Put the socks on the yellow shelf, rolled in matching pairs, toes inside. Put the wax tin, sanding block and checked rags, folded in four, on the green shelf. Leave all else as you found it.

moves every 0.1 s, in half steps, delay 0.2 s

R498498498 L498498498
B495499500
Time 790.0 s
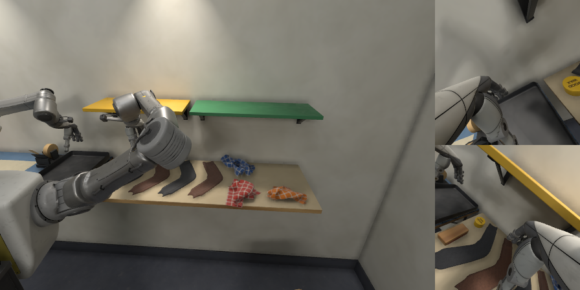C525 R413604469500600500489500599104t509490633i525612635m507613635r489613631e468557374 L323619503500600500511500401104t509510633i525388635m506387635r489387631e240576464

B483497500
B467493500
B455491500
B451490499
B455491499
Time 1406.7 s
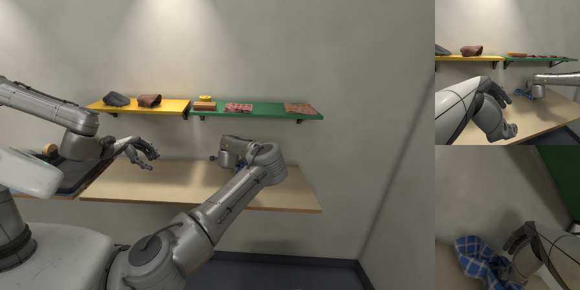C525 R532641512527581552537441572034t515526634i525576635m507575635r488576631e536580390 L444595420566574513493524403042t514478634i525420636m506420635r489420631e332526389

R511494498
R513492495
R512492492
R509492494
hold
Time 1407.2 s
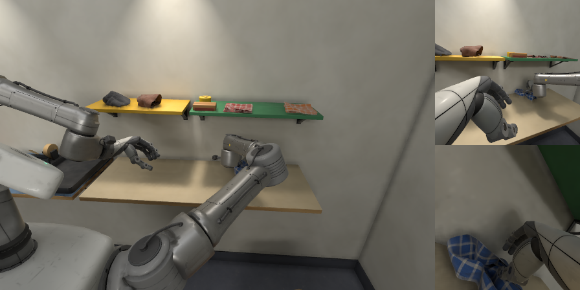C525 R535640512527581552537441572034t515526634i525576635m507575635r488576631e537580390 L445595420566574513493524403042t514478634i525420636m506420635r489420631e332526389

hold
R498496498
hold
hold
hold
hold
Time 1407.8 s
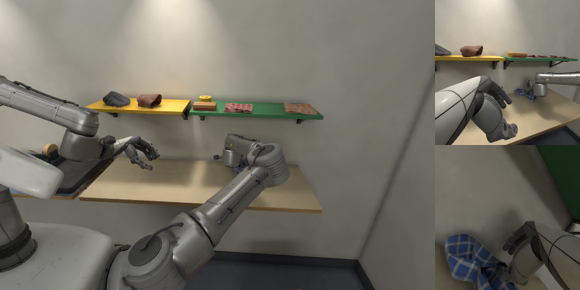C525 R536640512526581553537441572034t515526634i525576635m507575635r488576631e538579389 L445595420566574513493524403042t514478634i525420636m506420635r489420631e332526389

R501498496t500501500m500499500r500498500
R506498493t501504500i500496500m500496500r500495500
R510498490
R511500488t501504500i500496500m500496500
R511500488t500503500i500499500m500499500r500497500
R510498490t501511497i499495498m500497499r500496500
R510498492t500500501i500499500m500500501r500501500
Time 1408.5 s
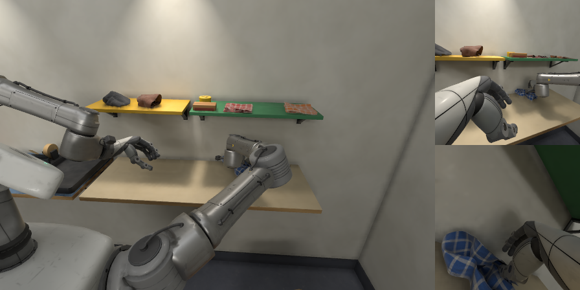C525 R539640510526581553537441572025t515530634i525571635m506571635r488571631e540579387 L445595420566574513493524403042t514478634i525420636m506420635r489420631e332526389

R508498493t500504499i500498500m500498500r500499500
R503498495t499495502i501503502m500501501r500503500
Ri500501501
Rm500501500
hold
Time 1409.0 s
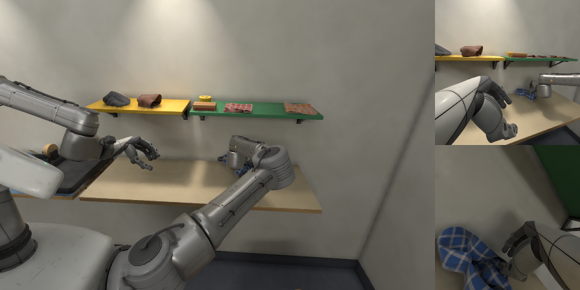C525 R541640509526581553537441572021t516533634i525571636m506570635r488570632e541579386 L445595420566574513493524403042t514478634i525420636m506420635r489420631e332526389

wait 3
R503498496t500502500i500499500r500497500
R505498495t501506499i500496499m500499500r500493500
R509500494t500502500i500498500r500498500
R511500494m500498500
R511498494
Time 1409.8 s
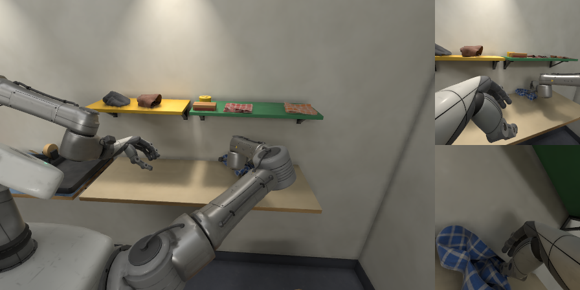C525 R542641508526581553537441572018t516535634i525568635m506570635r488567632e541580385 L445595420566574513493524403042t514478634i525420636m506420635r489420631e332526389

R508498493
R503498495
hold
hold
hold
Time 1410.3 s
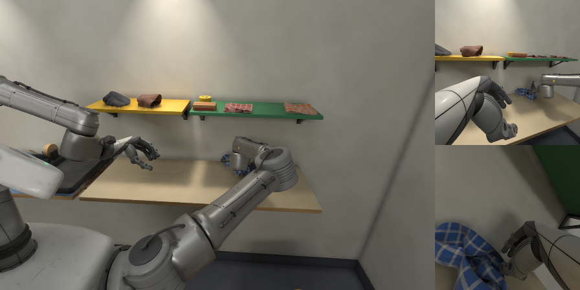C525 R544641507526581553537441572019t516534635i525569636m506569635r488569632e542580384 L444595420566574513493524403042t514478634i525420636m506420635r489420631e332526389

R498498498t501503500i500496500m500497500r500497500
R498500498t501505500i500494500m500495500r500494500
R498500498498500500500t501505500i500494500m500495500
R499500496t501505500i500493500m500495500r500494500
R499500496498500502500t501505500i500494500m500495500r500494500
R499502496t501505500i500493500m500495500r500494500
R497502495498500502500t501505500i500493499m500495500r500494500
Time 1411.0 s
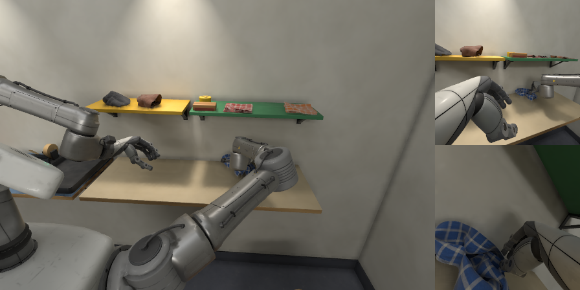C525 R545642507526582551537442573004t517540635i525560636m506562635r488561632e542580384 L444595420566574513493524403042t514478634i525420636m506420635r489420631e332526389

R497502495t501505500i500493498m500495500r500494500
Rt501506499m500494499r500494500
R499498496498500500500t501507499m500494499
Rt501510497i498495498m500498499
R498498498t503524491i496487495m499495497
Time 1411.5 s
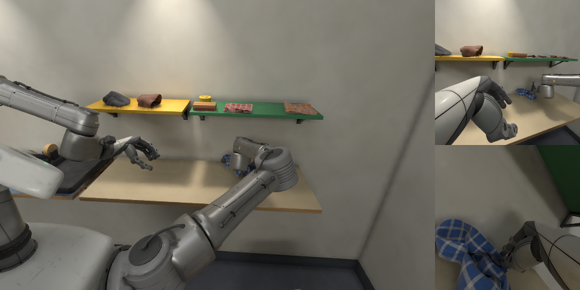C525 R544643506526583550537444574000t517542636i526556636m507555636r488552632e542580384 L445595420566574513493524403042t514478634i525420636m506420635r489420631e332526389

Rt505537482i494480491m499491495
Rt505540479i494477489m499490494
Rt505538480
Rt504535481
Rt504534481i493477489m500495497
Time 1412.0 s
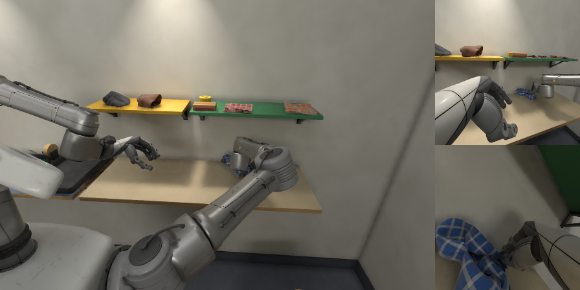C525 R545643506526583550537444574000t518548634i527556636m506550632r488551632e542580384 L445595420566574513493524403042t514478634i525420636m506420635r489420631e332526389

R496492497t504534481
R495486495498500502500t504533482
R492478490495500503500t504532482
R490472488495500503500t504532482
R489468485495500503500t504532482
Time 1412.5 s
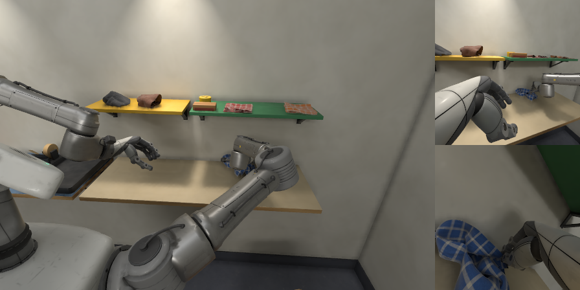C525 R544641505525584548538446575000t519550633i526557636m506548632r488551632e542578383 L445595420566574513493524403042t514478634i525420636m506420635r489420631e332526389

R489468485493500503500t504532482
R487470485493500503500t504532482
R485472485493498503500t504532482
R483472484493498503500t504532482
R481470482495496503500t504532482e498478491
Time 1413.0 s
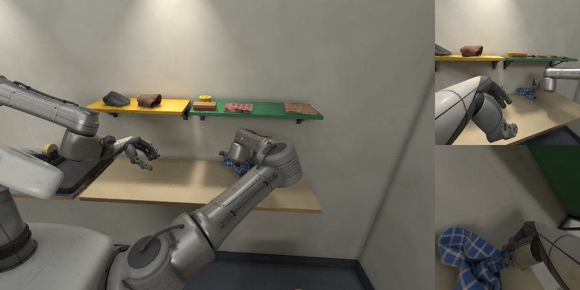C525 R541634502522587544539451578000t519551633i527557636m506548632r488551632e543573380 L444595420566574513493524403042t514478634i525420636m506420635r489420631e332526389

R482468480495496503500t504532482
R480470479493496505500t504532482
R479474481493494505500t504532482
R483474484495494503500t504532482
R487478485496496501500t504532482
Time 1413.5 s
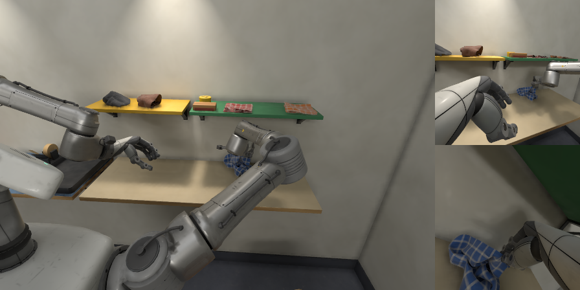C525 R536627497518590540538457582000t519551633i527557637m506548632r488551632e544567376 L444595420566574513493524403042t514478634i525420636m506420635r489420631e332527389

R486482487496496501500t504531482
R489488492t504531482
R495494495t504531482
Rt504531482
Rt504531482
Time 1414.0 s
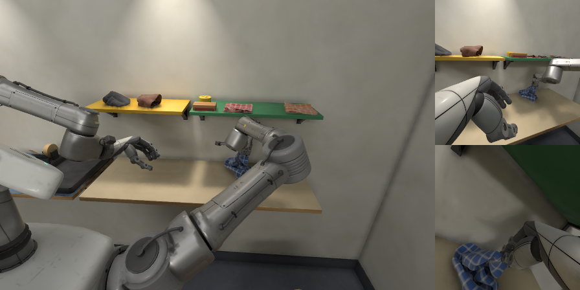C525 R534624495516591538536459584000t519551633i527557637m506548632r488551632e545566374 L444595420566574513493524403042t514478634i525420636m506420635r489420631e332527389

Rt504531482
Rt504531482
Rt504531482
Rt504531482
Rt504531482
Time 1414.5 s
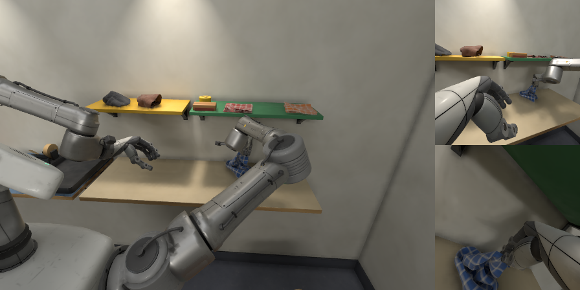C525 R534624495516591538536459584000t519551633i527557637m506548632r488551632e545566374 L445595420566574513493524403042t514478634i525420636m506420635r489420631e332527389

Rt504531482
R493496492t504531482
R489494483500498500500t504531482
R483492474498498502500t504531482
R480492467498496502500t504531482
R475492462498496502500t504531482
R476492458497496504500t504531482
R473490455497496504500t504531482
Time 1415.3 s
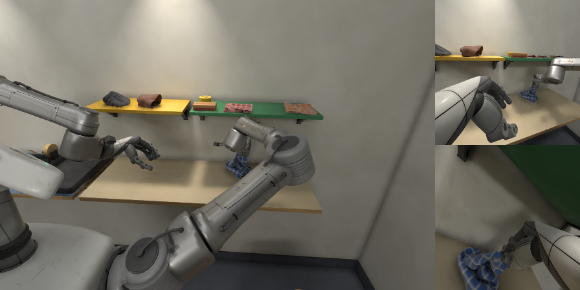C525 R531623489515592537534460585000t519551633i527557637m506548632r488551632e547564369 L445595420566574513493524403042t514478634i525420636m506420635r489420631e332527389

R471490453497496504500t504531482
R471488455497496504500t504531482
R470488457497496504500t504531482
R470486459497494504500t504531482
R469484461497494504500t504531482
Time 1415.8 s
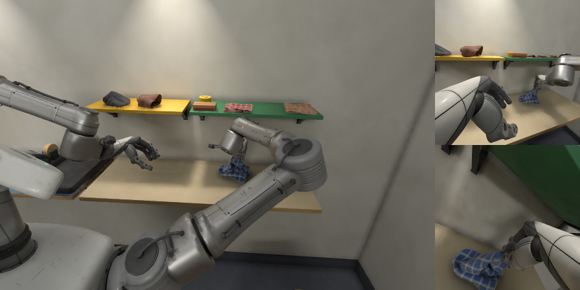C525 R523621478511593536533463587000t519551633i527557637m506548632r488551632e551563361 L445595420566574513492524403042t514478634i525420636m506420635r489420631e332527389

R470476459497494505500t504531482
R466472458497492505500t504531482
R464466458497492505500t504531482e506488473
R464460458496492507500t504531482e504486472
R464456458496490509500t504531482
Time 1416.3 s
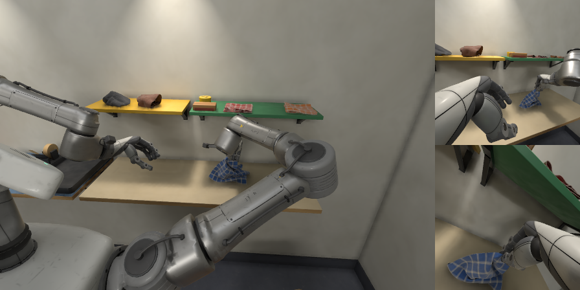C525 R515616467505594534529466589000t519551633i527557637m506548632r488551632e553561354 L445595420566574513492524403042t514478634i525420636m506420635r489420631e332527389

R464454460498490508500t504531482
R465452462498490508500t504531482
R462450465496490507500t504531482
R463448470496490507500t504531482
R467450475496490507500t504531482
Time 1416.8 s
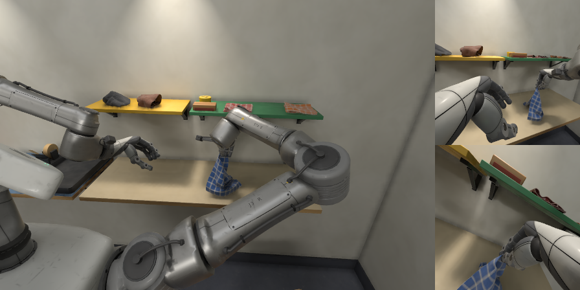C525 R506604456495594533524469592000t519551633i527557637m506548632r488551632e555560346 L445595420566574513493524403042t514478634i525420636m506420635r489420631e332527389

R469450481498492508500t504531482
R470450486498492508500t504531482
R470446488497492505500t504531482
R468442487497492505500t504531482
R468438489497492505500t504531482
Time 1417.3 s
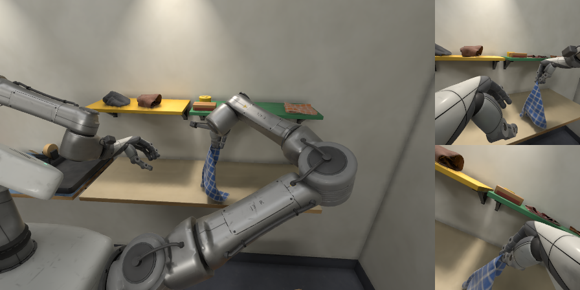C525 R497591451487595530519473594000t519551633i527557637m506548632r488551632e554558345 L445595420566574513493524403042t514478634i525420636m506420635r489420631e332527389

R467436491497492505500t504531482e488480510
R469434491499490506500t504531482e486478509
R469434491499490506500t504531482
R471438492499492506500t504531483
R473440492497494504500t504531483
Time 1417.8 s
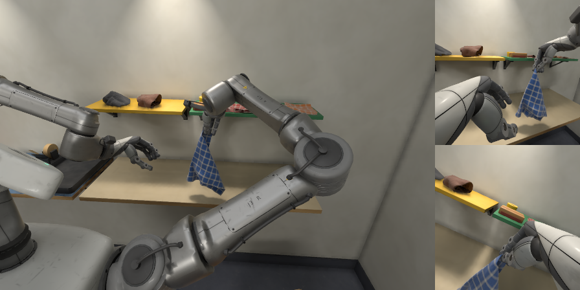C525 R489575449480595526512476596000t519551633i527557637m506548631r488551632e551553347 L444595420566574513493524403042t514478634i525420636m506420635r489420631e332527389

R477446493497494504500t504531483
R479450493499494504500t504531482
R481460494499496504500t504531482
R485470495500496502500t504531482
R490480498t504531482
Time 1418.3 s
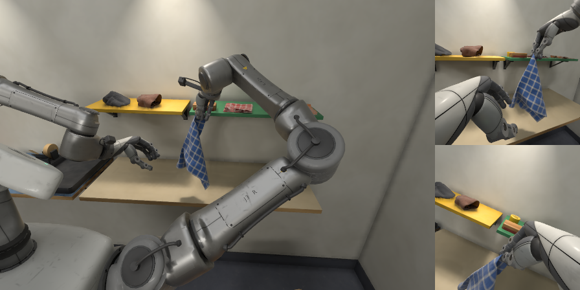C525 R483560447475594523508479597000t519551633i527558637m506548631r488551632e548549350 L444595420566574513493524403042t514478634i525420636m506420635r489420631e332527389

Rt504531482
R496498497t504531482
Rt504531482
Rt504531483
Rt504531483
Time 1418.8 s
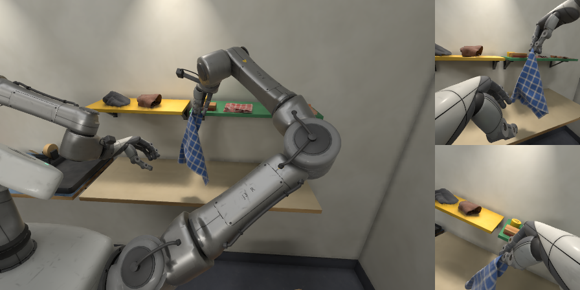C525 R482557447474594522507479598000t519551633i527558637m506548631r488551632e547549351 L445595420566574513493524403042t514478634i525420636m506420635r489420631e332527389

Rt504531482
Rt504531482
Rt504531482
Rt504531482
Rt504531482
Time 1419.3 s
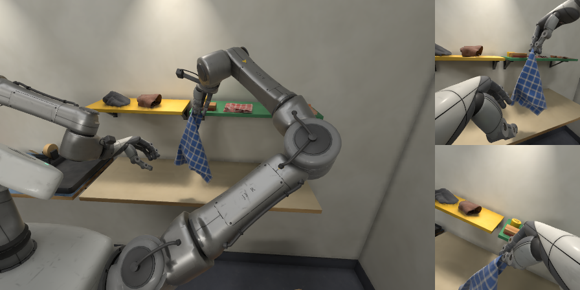C525 R482557447474594522507479598000t519552633i527558637m506548631r488551632e547549351 L445595420566574513493524403042t514478634i525420636m506420635r489420631e332527389

Rt504531482
Rt504531482
Rt504531482
Rt504531482
Rt504531482
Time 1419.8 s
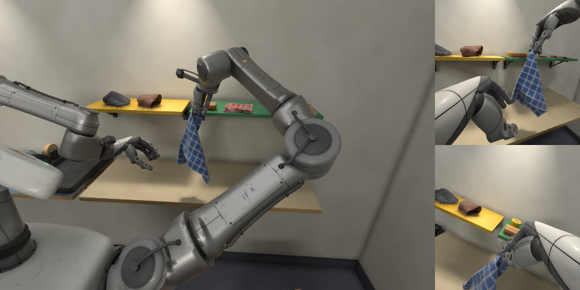C525 R482557447474594522507479598000t519552633i527558637m506548631r488551632e547549351 L445595420566574513493524403042t514478634i525420636m506420635r489420631e332527389

Rt504531482
Rt504531482
Rt504531482
Rt504531482
Rt504531482
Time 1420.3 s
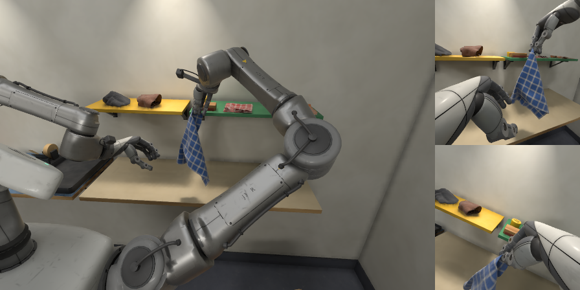C525 R482557447474594522507479598000t519552633i527558637m506548631r488551632e547549351 L445595420566574513493524403042t514478634i525420636m506420635r489420631e332527389

Rt504531482
Rt504531482
Rt504531482
Rt504531482
Rt504531482
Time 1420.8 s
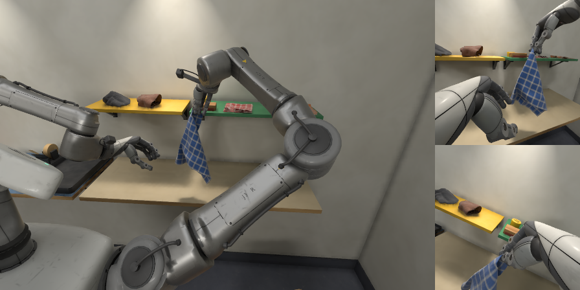C525 R482557447474594522507479598000t519552633i527558637m506548631r488551632e547549351 L445595420566574513493524403042t514478634i525420636m506420635r489420631e332527389

Rt504531482
Rt504531482
Rt504531482
Rt504531482
Rt504531482
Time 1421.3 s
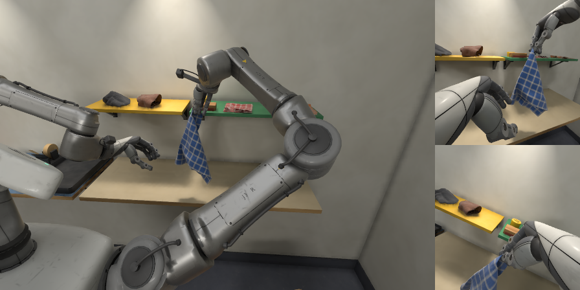C525 R482557447474594522507479598000t519552633i527558637m506548631r488551632e547549351 L445595420566574513493524403042t514478634i525420636m506420635r489420631e332527389

Rt504531482
Rt504531482
Rt504531482
Rt504531482
Rt504531482
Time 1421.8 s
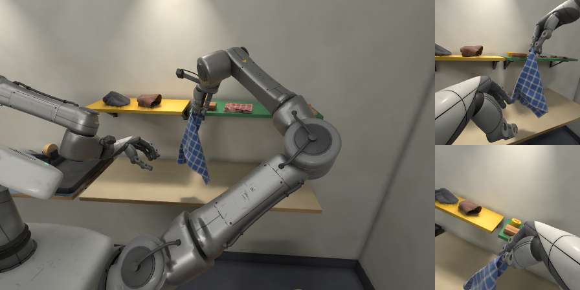C525 R482557447474594522507479598000t519552633i527558637m506548631r488551632e547549351 L445595420566574513493524403042t514478634i525420636m506420635r489420631e332527389

Rt504531482 Lt500501500m500499500r500499500
R496498499500498500500t504531482 L494500499498502498500
R492498498t504531482 L488504499497504495500
R488498499500496500500t504531482 L481506502498506491500
R486496499500494500500t504531482 L477510503496506489500
R484496499500492500500t504531482 L475512503495508487500
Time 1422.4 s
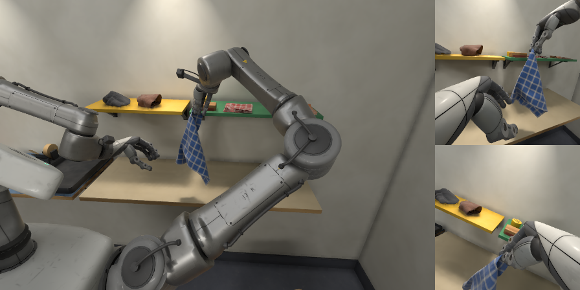C525 R481558447474594522506479598000t519552633i527558637m506548631r488551632e547549351 L443595420567573511491523403043t514479634i525420636m506419636r489419631e328529390

R484498499500492500500t504531482 L474514505493508486500
R482498498500492500500t504531482 L474514505493510484500
R482498498502492500500t504531482 L474514505493510484500
R482498500502490500500t504530483 L474516505491510484500
R482498500500490500500t504530483e492494509 L478516506491510484500
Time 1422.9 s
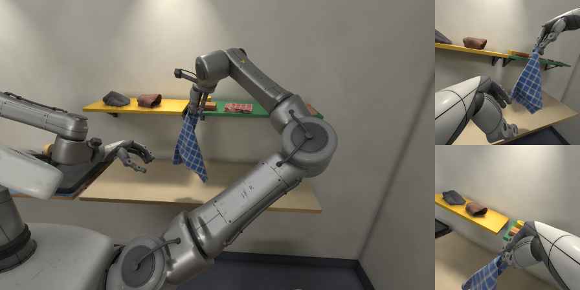C525 R477557447472594520499479598000t519552633i527558637m506548631r488551632e546549353 L438599422577564502486519403043t514479634i525420636m506419636r489419631e315540394

R480498500500492500500t504530483e492494511 L484516507491508486500
R480496498500492500500t504530483e493498513 L489516506491508486500
R480498498500490500500t504530483e495500515 L492518507491508486500
R480498500500488500500t504530483e493500515 L494520509491508486500
R475498501500488500500t504530483 L496522511489510485500
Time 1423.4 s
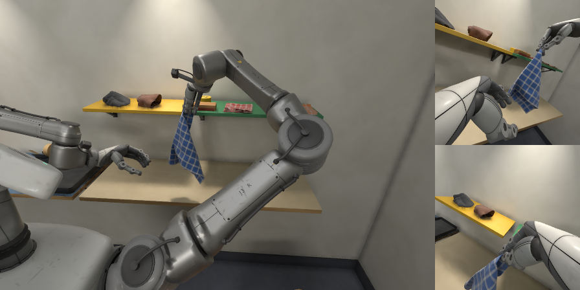C525 R473557448471594518491479597000t519552633i527558637m506548631r488551632e545548355 L434603423584553490480513403043t514479634i525420636m506419636r489419631e306552397

R475498501500488500500t504530483 L495524513488510487500
R473498500500488502500t504530483 L497524514488508487500
R476498499500488502500t504530483 L497522514488508487500
R478498499500490500500t504530483 L499522514488508487500e486558519
R480498500500490500500t504530483 L499520514488506489500e488556518
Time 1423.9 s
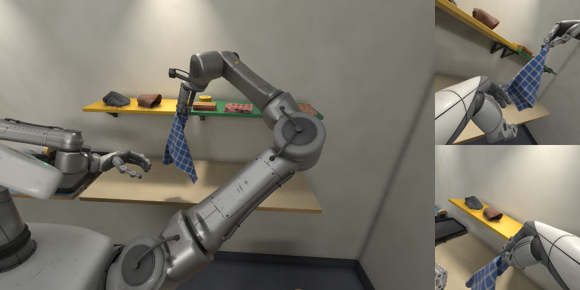C525 R467557448469594514481479596000t519552633i527558637m506548631r488551632e543548358 L433608426588542479474507404043t514479634i525420636m506419636r489419631e302562401

R480498498502492500500t503529483 L498516510492504490500
R486498497502494500500t503529483 L496512507493504492500
R493498496500496500500t503529483i492474488 L498506502
R496498497t503529483 L500502500
Rt503528483
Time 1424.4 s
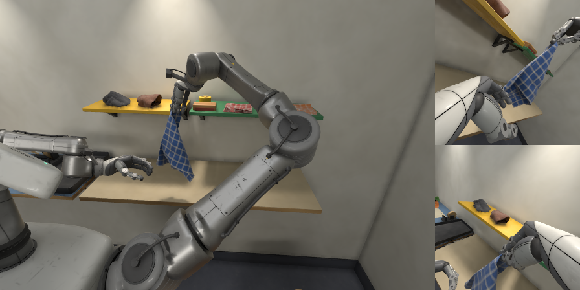C525 R462557448468594512473479594000t519554632i527559637m506547631r488551632e542548361 L433613430590531471469500405043t514479634i525420636m506419636r489419631e299574404

Rt503528483
Rt503528483
Rt503528484m500498499
Rt503528484 L498498498
Rt503528484
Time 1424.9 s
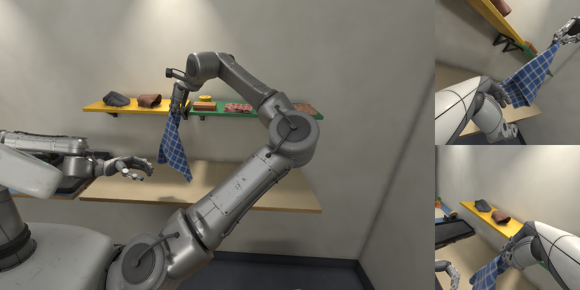C525 R462557448468594512473479594000t519554632i528559637m506547631r488551632e542548362 L433613430590531471469500405043t514479634i525420636m506419636r489419631e300574404

Rt503528484
Rt503528484
Rt503528484
Rt503528484
Rt503528484
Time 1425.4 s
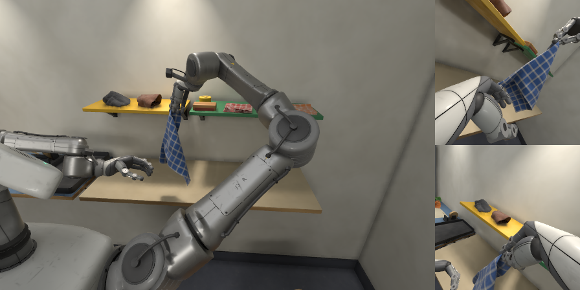C525 R462557448468594511473479594000t519554632i528559637m506547631r488551632e542548362 L433613430590531471469500405043t514479634i525420636m506419636r489419631e300574404

Rt503528484
Rt503528484
Rt503528484
Rt503528484
Rt503528484
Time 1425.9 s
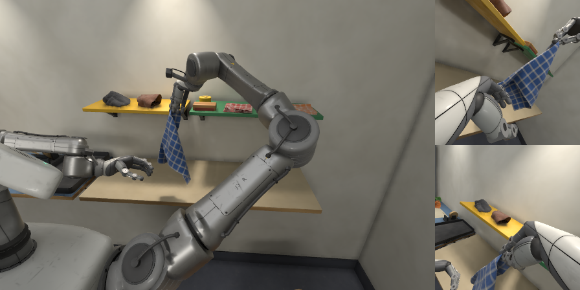C525 R462557448468594511473479594000t519554632i528559637m506547631r488551632e542548362 L433613430590531471469500405043t514479634i525420636m506419636r489419631e300574404

Rt503528484
Rt503528484
Rt503528484
Rt503528484
Rt503528484 L502498500
Rt503528484 L507500504500500498500
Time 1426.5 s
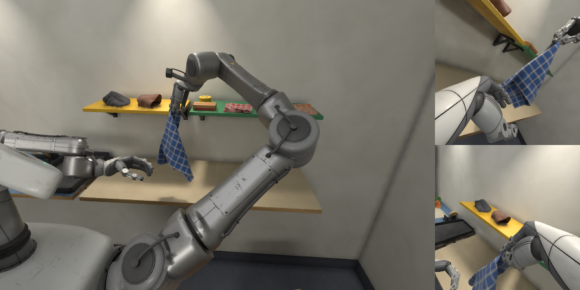C525 R462557448468594512473479594000t519554632i528559637m506547631r488551632e542548362 L433613430590531471469500405043t514479634i525420636m506419636r489419631e300574404

Rt503528484 L513500505
Rt503528484 L517500508498502498500
Rt503528484 L521498508498502498500
Rt503528484 L522500511
Rt503528484 L522500513500500498500
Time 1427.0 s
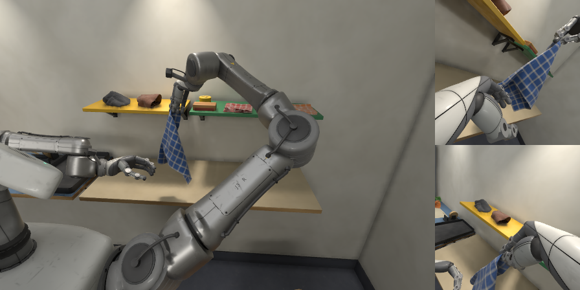C525 R462557449468594512473479594000t519554632i528559637m506547631r488551632e542548362 L437614432590530469468500405043t514479634i525420636m506419636r489419631e303576407

Rt503528484 L519500514499500496500
Rt503528484 L516500514
Rt503528484 L513500515500502498500
Rt503528484 L513498517500502498500
Rt503528484 L512498519
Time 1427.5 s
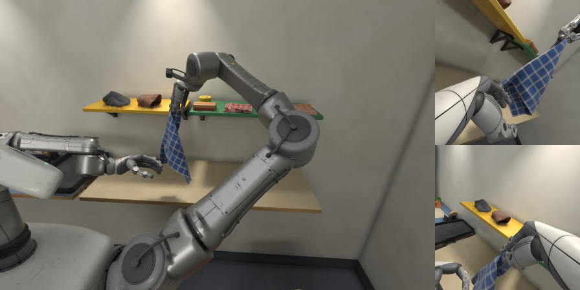C525 R462558449468594511473479594000t519554632i528559637m506547631r488551632e542548362 L442614436591528469467500405043t514479634i525420636m506419636r489419631e308578411

Rt503528484 L512498521498500498500
Rt503528484 L510498521499500496500
Rt503528484 L510500521
Rt503528484 L508500520500502498500
Rt503528484 L507498516
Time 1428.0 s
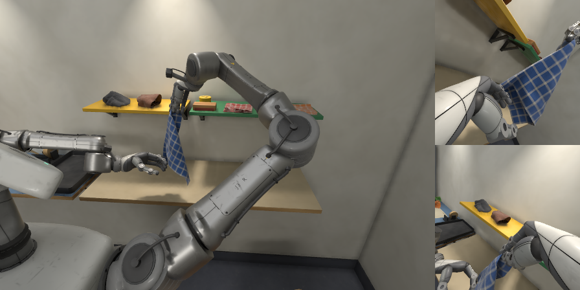C525 R462557448468594512473479594000t519554632i528559637m506547631r488551632e542548362 L445614441591526467466500406043t514479634i525420636m506419636r489419631e311578413

Rt503528484 L506496511498500498500
Rt503528484 L503498507
Rt503528484
Rt503528484
Rt503528484
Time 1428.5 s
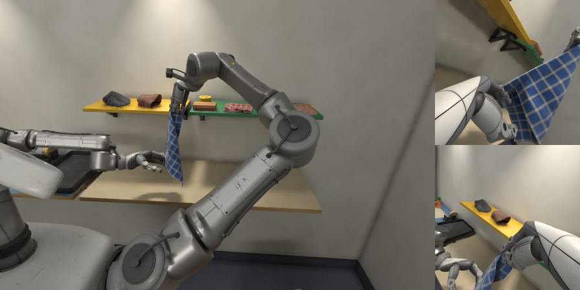C525 R462558448468594512473479594000t519554632i528559637m506547631r488551632e542548362 L447614445591524466466500406043t514479634i525420636m506419636r489419631e314578415

Rt503528484
Rt503528484
Rt503528484
Rt503528484
Rt503528484
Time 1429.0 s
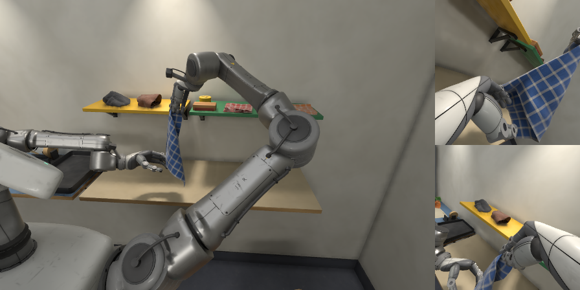C525 R462557448468594512473479594000t519554632i528559637m506547631r488551632e542548362 L447614445591524467466500406043t514479634i525420636m506419636r489419631e314578415

Rt503528484
Rt503528484
Rt503528484
Rt503528484
Rt503528484
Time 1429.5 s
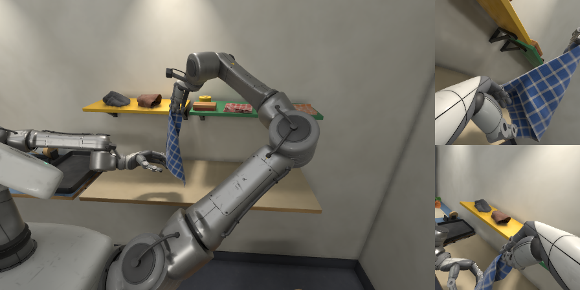C525 R462557448468594511473479594000t519554632i528559637m506547631r488551632e542548362 L447614445591524467466500406043t514479634i525420636m506419636r489419631e314578415

Rt503528484
Rt503528484
Rt503528484
Rt503528484
Rt503528484
Rt503528484
Rt503528484
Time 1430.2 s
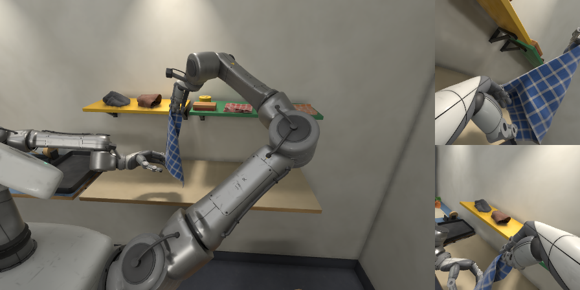C525 R462557448468594512473479594000t519554632i528559637m506547631r488551632e542548362 L447614445591524467466500406043t514479634i525420636m506419636r489419631e314578415

Rt503528484
Rt503528484
Rt503528484
Rt503528484
Rt503528484 Lt500502500i500498500m500498500r500498500
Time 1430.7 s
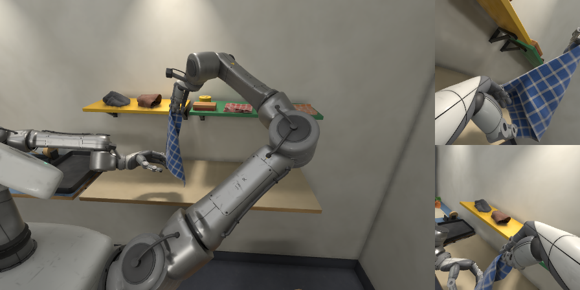C525 R462557448468594511473479594000t519554632i528559637m506547631r488551632e542548362 L447614445591524467466500406043t514479634i525420636m506419636r489419631e314578415

Rt503528484 L498498498496500501500
Rt503528484 L498496498491500502500i500498500
Rt503528484 L500492498487502503500
Rt503528484 L500492500483502505500
Rt503528484 L500492500480500506500
Rt503528484 L498492500478500506500
